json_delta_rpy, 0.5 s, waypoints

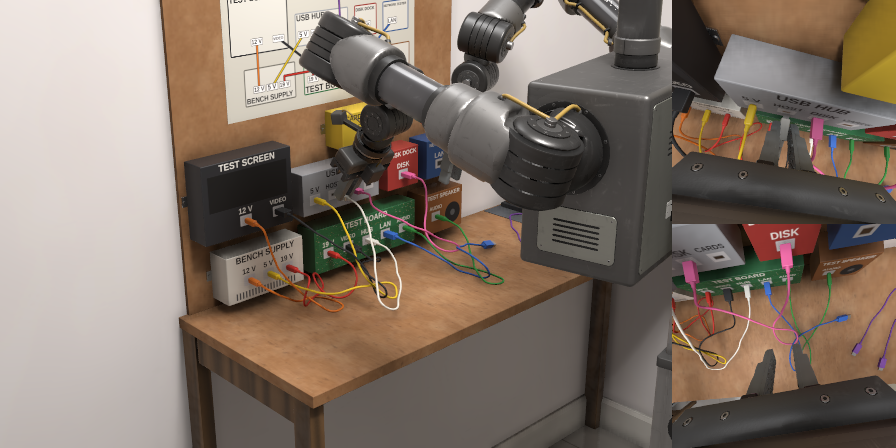R 475 -176 215, 26 -2 -97, -9 -100 0, 25. L 624 -28 192, 58 -11 -81, -19 -98 0, 12. Base. Camera -489 1357 780, 60 -73 -35, -78 -63 -2

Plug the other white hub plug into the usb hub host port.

{"right": {"position": {"x": 0.1, "y": -0.2, "z": -0.1}, "rotation": {"roll": -0.1, "pitch": -0.9, "yaw": -0.4}}, "left": {"position": {"x": 13.8, "y": -2.7, "z": 0.2}, "grip": 0.06}, "base": {"forward": 0.4, "left": 0.0, "turn_left": 0.0}}
